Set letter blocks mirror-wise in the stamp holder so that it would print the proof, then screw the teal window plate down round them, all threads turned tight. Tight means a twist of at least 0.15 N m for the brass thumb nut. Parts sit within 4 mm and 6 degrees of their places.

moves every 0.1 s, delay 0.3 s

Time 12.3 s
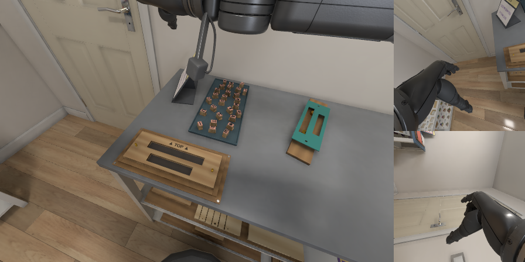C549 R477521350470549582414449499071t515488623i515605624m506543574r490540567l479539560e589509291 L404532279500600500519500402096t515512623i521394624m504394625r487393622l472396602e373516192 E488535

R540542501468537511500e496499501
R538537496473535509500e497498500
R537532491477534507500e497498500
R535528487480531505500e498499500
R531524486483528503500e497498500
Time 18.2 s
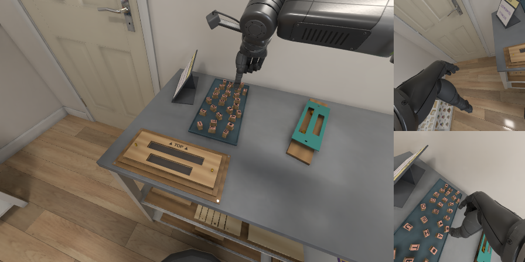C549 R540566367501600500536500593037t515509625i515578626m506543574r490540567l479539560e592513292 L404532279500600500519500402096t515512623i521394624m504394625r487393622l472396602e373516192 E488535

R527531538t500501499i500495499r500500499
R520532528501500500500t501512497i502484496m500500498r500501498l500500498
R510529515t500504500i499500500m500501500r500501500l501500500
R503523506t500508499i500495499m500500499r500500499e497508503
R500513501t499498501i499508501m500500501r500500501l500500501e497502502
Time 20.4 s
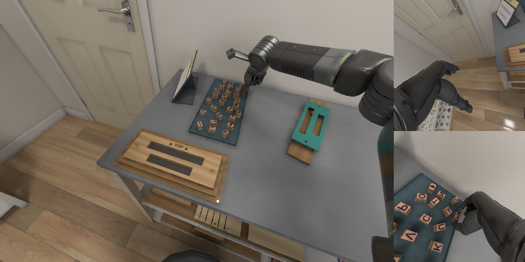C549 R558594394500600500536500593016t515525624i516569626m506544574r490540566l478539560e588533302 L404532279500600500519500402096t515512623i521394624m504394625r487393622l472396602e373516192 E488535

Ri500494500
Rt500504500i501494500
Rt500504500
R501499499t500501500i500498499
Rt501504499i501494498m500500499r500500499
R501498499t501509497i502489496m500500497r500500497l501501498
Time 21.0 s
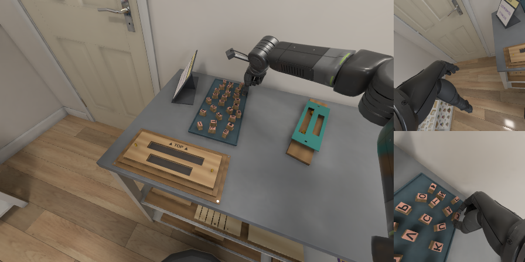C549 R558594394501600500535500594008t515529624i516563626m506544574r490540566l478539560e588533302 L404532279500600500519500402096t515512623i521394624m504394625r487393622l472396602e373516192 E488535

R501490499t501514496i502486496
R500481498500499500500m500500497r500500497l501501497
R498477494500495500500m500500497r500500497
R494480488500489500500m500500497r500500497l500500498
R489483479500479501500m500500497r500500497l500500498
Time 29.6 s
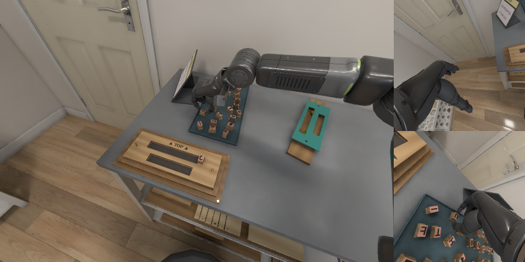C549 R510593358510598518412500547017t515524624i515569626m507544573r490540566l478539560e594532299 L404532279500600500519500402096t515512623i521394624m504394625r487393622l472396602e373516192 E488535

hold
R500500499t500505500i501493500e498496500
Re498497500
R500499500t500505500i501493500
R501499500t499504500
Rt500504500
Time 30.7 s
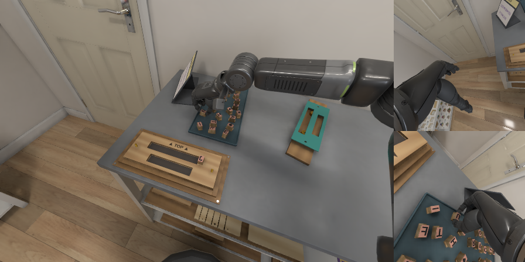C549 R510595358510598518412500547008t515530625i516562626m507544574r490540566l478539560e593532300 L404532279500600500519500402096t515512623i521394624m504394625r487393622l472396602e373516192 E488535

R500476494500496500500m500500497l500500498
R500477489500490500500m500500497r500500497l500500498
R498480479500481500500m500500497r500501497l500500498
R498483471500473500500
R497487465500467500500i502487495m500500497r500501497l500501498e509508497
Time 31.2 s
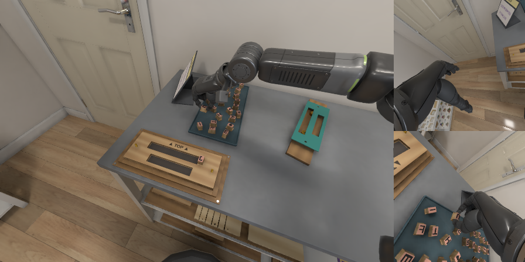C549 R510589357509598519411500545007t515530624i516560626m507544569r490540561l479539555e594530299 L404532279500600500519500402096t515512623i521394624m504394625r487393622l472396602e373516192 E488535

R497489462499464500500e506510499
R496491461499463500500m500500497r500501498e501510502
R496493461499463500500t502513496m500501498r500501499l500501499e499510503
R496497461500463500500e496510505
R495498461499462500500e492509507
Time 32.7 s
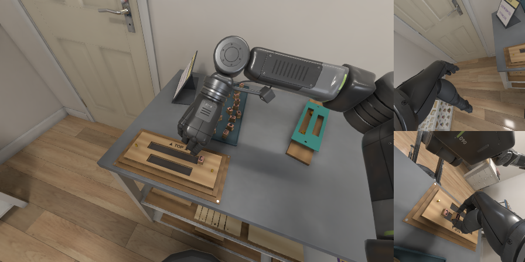C549 R502584307480598507464500407007t516530624i516560625m507545563r489543556l478542551e590541303 L404532279500600500519500402096t515512623i521394624m504394625r487393622l472396602e373516192 E488535

hold
hold
hold
hold
R502501499
R503503497
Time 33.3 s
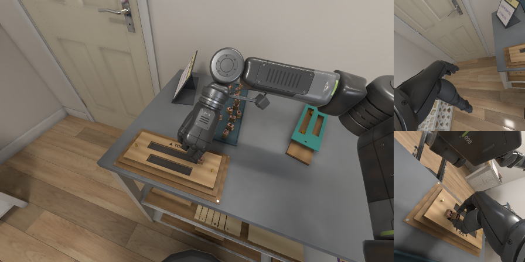C549 R502588307481598507466500406007t516530624i516560625m507545563r489543556l478542551e589543304 L404532279500600500519500402096t515512623i521394624m504394625r487393622l472396602e373516192 E488535

R503504497500499500500
R503503498
R502503498
R501504499
R500504499
R501503499
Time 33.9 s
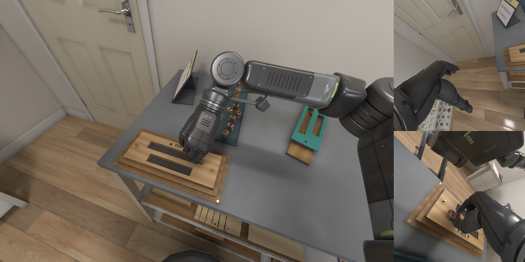C549 R503589306481598506467500406007t516530624i516560625m507545563r489543556l478542551e590544304 L404532279500600500519500402096t515512623i521394624m504394625r487393622l472396602e373516192 E488535

R501502499
hold
hold
R501498500t501511497i502490497
Rt500504499i500496499
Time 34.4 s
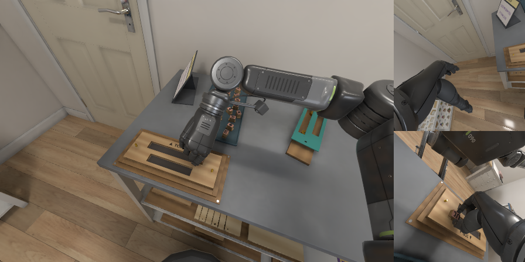C549 R503591306481598506467500406007t516530624i516560625m507545563r489543556l478542551e590545304 L404532279500600500519500402096t515512623i521394624m504394625r487393622l472396602e373516192 E488535

Rt500499500i500501500
hold
Rt500498500i500501500
R501497499t500498500i500502500
R501491499t500495500i500506500m500500501r500500501l500500501
R501484499500501500500t500496500i500506500m500498504r500500503l501498503
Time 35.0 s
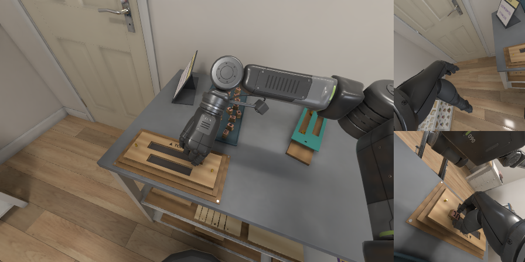C549 R503591306481598506467500406010t515528624i516562625m507545563r489543556l478542551e590545304 L404532279500600500519500402096t515512623i521394624m504394625r487393622l472396602e373516192 E488535

R502481504500506499500t500499500m500497505r500499504l501498505
R504483511500512499500m499498507r500498506l500499504
R506486520499520498500m499500506r500500504l500500502e512489493
R508489527499528498500m500502504r500501503l500500502e515489491
R510490532498533498500m500501503r500500502e516491490
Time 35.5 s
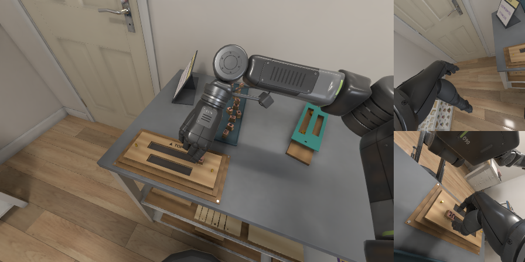C549 R503586307481598507464500407016t515524624i515568625m507543567r490542559l478540554e590543303 L404532279500600500519500402096t515512623i521394624m504394625r487393622l472396602e373516192 E488535

R511492534498536498500r500500502l501500502e515492490
R511495535497537497500m500500502
R511496536497537498500r500500501l501500501
R511497537497537499500r500499501l500500501
R511497537498537499500e506491494
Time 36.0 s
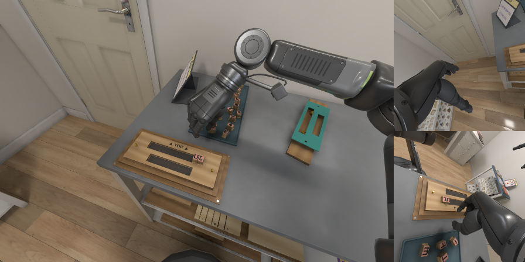C549 R508580323491599511419500441016t515525624i516569626m506543573r490541564l478540558e597538299 L404532279500600500519500402096t515512623i521394624m504394625r487393622l472396602e373516192 E488535

R510499536497537499500r500499501e504490495
R510500536497537500500e503489495
R511502536497538501500l501499501e500489497
R511501536498537501500
R511504534498535501500
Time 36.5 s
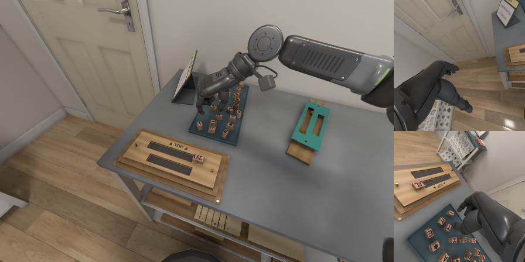C549 R514580342501600507400500504016t515525624i516569626m507543574r490540566l478540559e601534295 L404532279500600500519500402096t515512623i521394624m504394625r487393622l472396602e373516192 E488535

R510506532498532501500
R508507527498528501500
R506509520499522501500e492493503
R504512512500514501500e495497502
R502513505500507500500e497501502
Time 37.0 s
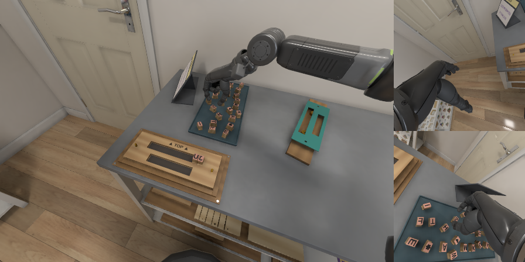C549 R519582360501600501421500562016t515525624i516569626m507543574r490540566l479539560e599530295 L404532279500600500519500402096t515512623i521394624m504394625r487393622l472396602e373516192 E488535

R501510501500502500500e498502502
R501503500e499501501
hold
hold
hold
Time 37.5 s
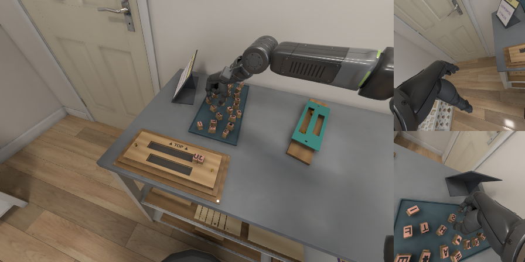C549 R521588365500600500433500575016t515525624i516569626m506543574r490540566l479539560e596529296 L404532279500600500519500402096t515512623i521394624m504394625r487393622l472396602e373516192 E488535

R501505499
R501510500
R501513500
R501511500
R500508499
R500504499
hold
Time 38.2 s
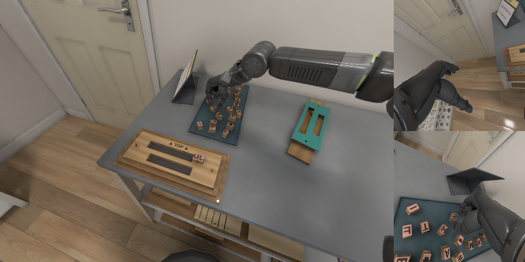C549 R521590365500600500433500574016t515525624i516569626m506543574r490540566l479539560e597530297 L404532279500600500519500402096t515512623i521394624m504394625r487393622l472396602e373516192 E488535

R501500499
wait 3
Rt500504500i500495500
R501500499
Ri500495500
Rt500503501i500496500
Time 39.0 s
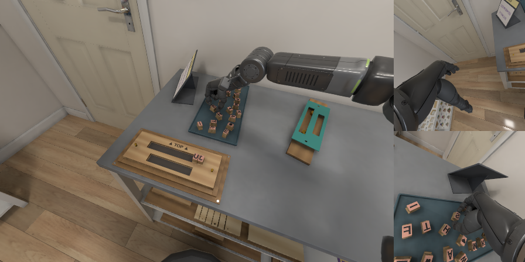C549 R521594365500600500433500574016t515525624i516569626m507543574r490540566l479539560e597531297 L404532279500600500519500402096t515512623i521394624m504394625r487393622l472396602e373516192 E488535

Rt500503501i500497500
Rt500504500
Rt500504498i501494498m500500499r500500499l500500499
R500497500t500509497i501489497m500500497r500500497l500500497
R500489499i501489496l501500497
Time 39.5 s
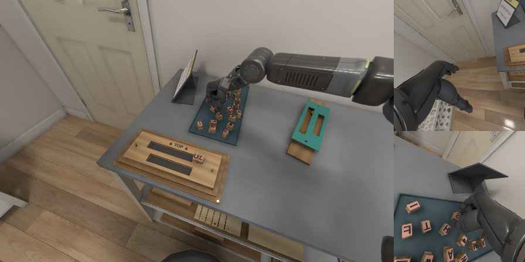C549 R521594365500600500433500574008t516530625i516563626m506543574r490540566l479539560e597532297 L404532279500600500519500402096t515512623i521394624m504394625r487393622l472396602e373516192 E488535

R500481498t501512496i502487496m500500497r500500497
R499476493500503500500t501513496m500500497r500500497l501501497
R496476485500507500500t501515496i502487496m500500497e500481493
R490478472500514500500t501514496m500500497r500500497l500500498
R486481461500520500500m500500497r500501497l500500498
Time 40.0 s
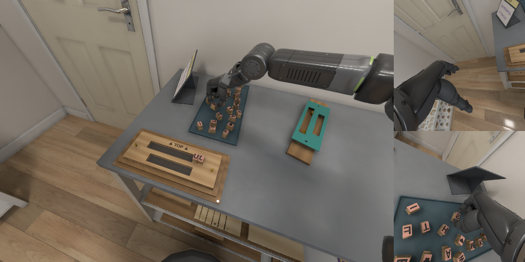C549 R521591364500600500433500574007t515530624i516560625m507544571r490540563l479539557e597530297 L404532279500600500519500402096t515512623i521394624m504394625r487393622l472396602e373516192 E488535

R483486453500525500500
R481489451500527500500i502486495m500500497r500501497l500501498e483469494
R481493450500527500500
R481495449499528500500m500500497r500501498
R481498449499528500500m500501498l500501499e460472501
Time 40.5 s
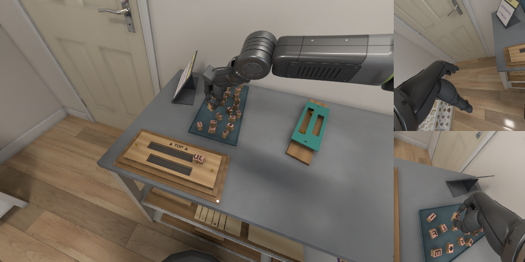C549 R515581350500600500456500590006t515531624i515561625m507544567r490541559l479540553e596518292 L404532279500600500519500402096t515512623i521394624m504394625r487393622l472396602e373516192 E488535

R482500449499527500500
R483503452499526500500t502514496r499501499l500501499
R485505457499524500500
R488509465499519499500
R491512473499514499500
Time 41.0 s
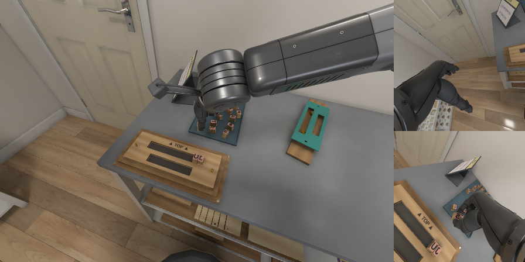C549 R505579324500600501503499600007t515531624i515560625m507545563r490542556l478541551e579504292 L404532279500600500519500402096t515512623i521394624m504394625r487393622l472396602e373516192 E488535

R495516484499508500500e476500503
R498516493
R501511498
hold
hold
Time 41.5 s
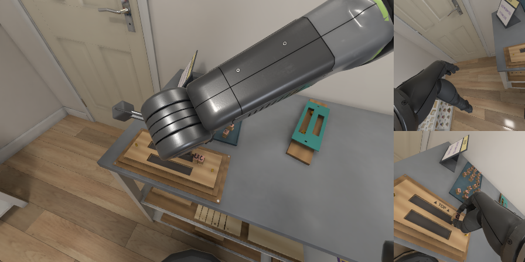C549 R499584308500600500533500594007t516531624i515560625m507545563r489542556l478542551e560500293 L404532279500600500519500402096t515512623i521394624m504394625r487393622l472396602e373516193 E488535

hold
hold
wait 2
R502501499
R504502499
R504503499
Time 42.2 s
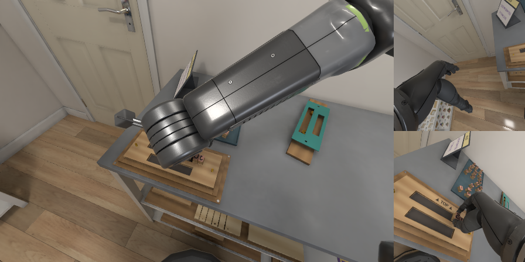C549 R499587308500600500534500594007t516531624i515560625m507545563r489542556l478542551e559501294 L404532279500600500519500402096t515512623i521394624m504394625r487393622l472396602e373516192 E488535

R504503499
R503504499
R502504500
R501504500
R501503499
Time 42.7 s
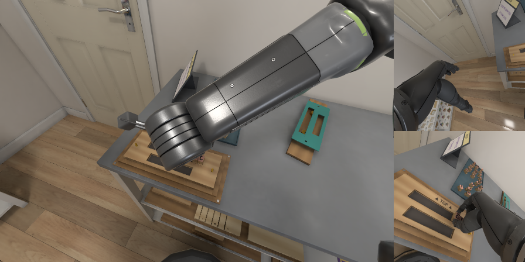C549 R500589308500600500534500594007t516531624i515560625m507545563r489542556l478542551e559501295 L404532279500600500519500402096t515512623i521394624m504394625r487393622l472396602e373516192 E488535

hold
hold
hold
R500500500t500507498i501493498
Rt499500500i500499500
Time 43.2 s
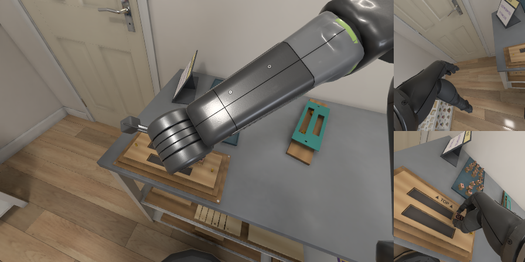C549 R501591308500600500534500594007t516531624i515560625m507545563r489542556l478542551e559502296 L404532279500600500519500402096t515512623i521394624m504394625r487393622l472396602e373516192 E488535

Rt500499500i500501500
Rt501499500i500502500
Rt501498500i500502500
R502498499t500498500i499503500
R502490499t500495500i500506500m500498503r500500503l500499503
R502481500500501500500t500497500i500505500m500498504r500499503
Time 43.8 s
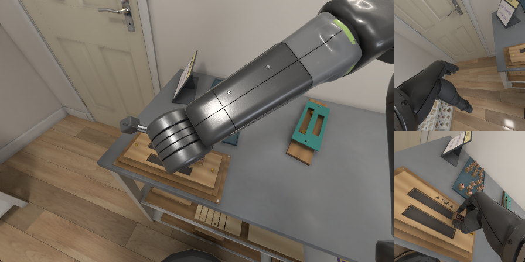C549 R500591308500600500534500594010t515529624i515562626m507545563r489542556l478542551e559503296 L404532279500600500519500402096t515512623i521394624m504394625r487393622l472396602e373516192 E488535

R504478505500506500500m500499507r500498507l501498506
R507479511500512500500m499500506r500500504
R512483521500522500500m499501506r500500503l500500503e500494495
R515487529500529500500r500500502l500500502
R517491534500534500500m500500502
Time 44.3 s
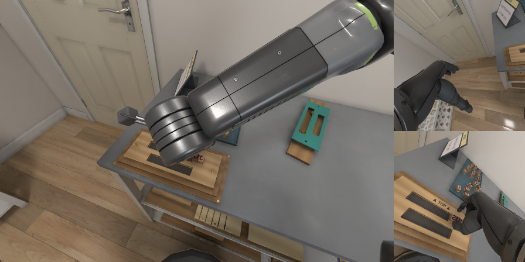C549 R501585309500600500536500593016t516525624i515568626m507543568r490541560l478540554e561500294 L404532279500600500519500402096t515512623i521394624m504394625r487393622l472396602e373516193 E488535

R519495535500536500500m500500501r500500502
R520498535501536500500m500500501r500500502l501500501
R520500536501537500500e488511509
R519502534500535500500
R517505533500534500500
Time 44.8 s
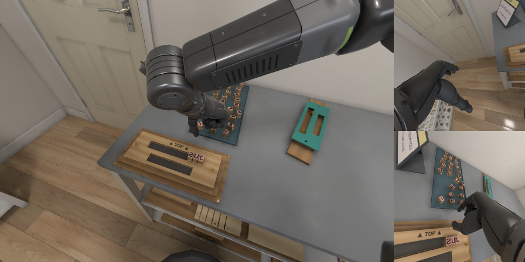C549 R508580323500600499578501563016t516524624i515569626m506543573r490541564l478539558e560501294 L404532279500600500519500402096t515512623i521394624m504394625r487393622l472396602e373516192 E488535

R515509528501529500500
R512511522501522499500
R508514513501513500500
R505515506500507500500
R502510501
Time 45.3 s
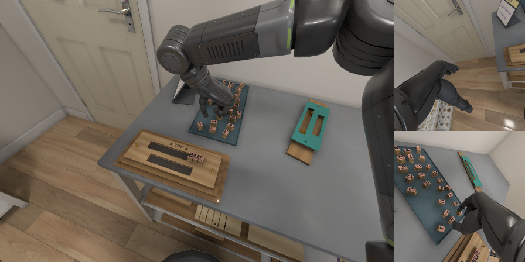C549 R517582340500600499599501511016t516524624i515569626m506543574r490541566l479539559e555509300 L404532279500600500519500402096t515512623i521394624m504394625r487393622l472396602e373516192 E488535

hold
hold
hold
hold
R501505499
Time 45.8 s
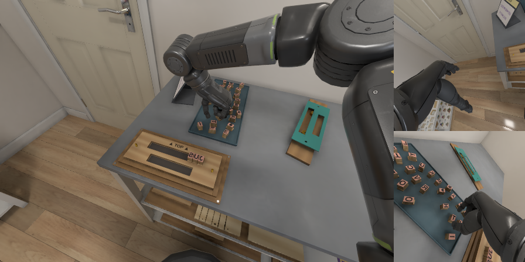C549 R519588345500600500600500493016t516524624i515569626m506543574r490541566l479539559e553514303 L404532279500600500519500402096t515512623i521394624m504394625r487393622l472396602e373516192 E488535

R500511499
R500514499500499500500e496505502
R500512499
R501508499
R501504499
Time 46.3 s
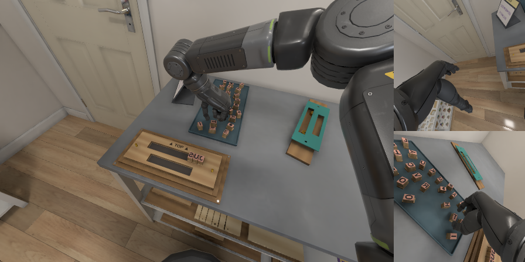C549 R519590344500600500600500493016t516524624i515569626m506543574r490541566l479539559e553516303 L404532279500600500519500402096t515512623i521394624m504394625r487393622l472396602e373516192 E488535

hold
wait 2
R501500500t500505500i500494500
hold
Ri500494500
R501499499t499504500i500496500
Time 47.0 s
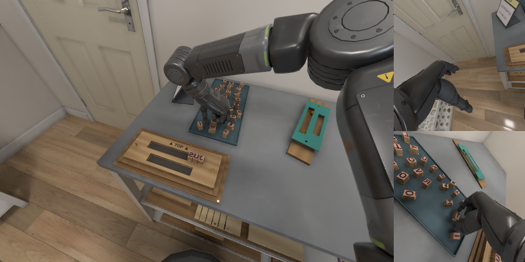C549 R519594344500600500600500494016t516524624i515569626m506543574r490541566l479539559e552517304 L404532279500600500519500402096t515512623i521394624m504394625r487393622l472396602e373516192 E488535

Rt499504500
Rt500502499i501495498
Rt501507498i501490497m500500498r500500498l500500499
R501497499t502511496i502486495m500500497r500500497l501500497
R501489499t502514496m500500497
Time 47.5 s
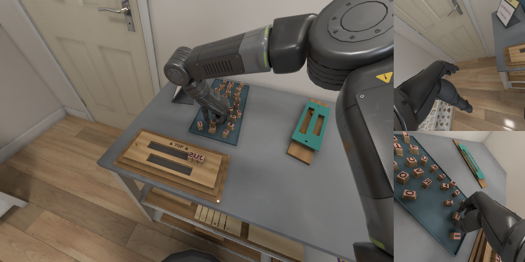C549 R519594344500600500600500494008t515530625i515563626m506543574r490541566l479539559e552517304 L404532279500600500519500402096t515512623i521394624m504394625r487393622l472396602e373516192 E488535

R500479498t501514496i502487496m500500497r500500497l501501497
R497474494500495500500m500500497r500500497
R494474487500487500500m500500497l500500498
R488477477500477500500m500500497r500501497l500500498e506477487
R482481470500470500500e505475485
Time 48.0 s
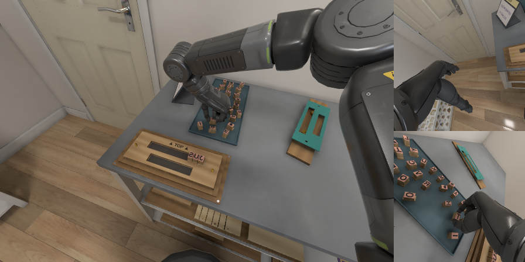C549 R519590344500600500600500494006t515530624i516560625m506544571r490541562l479540556e553515303 L404532279500600500519500402096t515512623i521394624m504394625r487393622l472396602e373516192 E488535

R478486465500465500500t502514496m500500497r500501497l500501498e505477485
R478490463500462500500e506482487
R479494463500462500500m500500497r500501498l500501498e507486489
R478497464500463500500e506488491
R479501465499464501500e504493494
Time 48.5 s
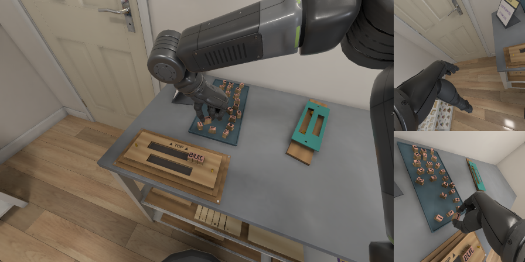C549 R511580333500600500593500536007t515530624i516560625m506544567r490542558l479540553e555504297 L404532279500600500519500402096t515512623i521394624m504394625r487393622l472396602e373516192 E488535

R480504467499467501500m500501499r500501499e503495496
R484508473500473500500
R489511480500480500500
R494516488499488500500
R498517495
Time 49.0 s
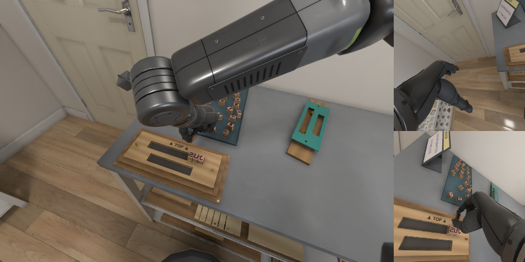C549 R499580314500600500552500586007t516530624i516560625m506544564r490543556l478541551e558498292 L404532279500600500519500402096t515512623i521394624m504394625r487393622l472396602e373516193 E488535

R501512499500499501500
hold
hold
R501498499
hold
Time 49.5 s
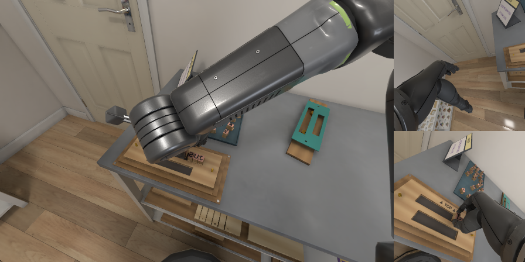C549 R496587309500600500534500594007t516530624i516560625m506545563r490543556l478541551e556501294 L404532279500600500519500402096t515512623i521394624m504394625r487393622l472396602e373516192 E488535

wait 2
R502500499
R503502499
R504503500
R503503500
R502503500
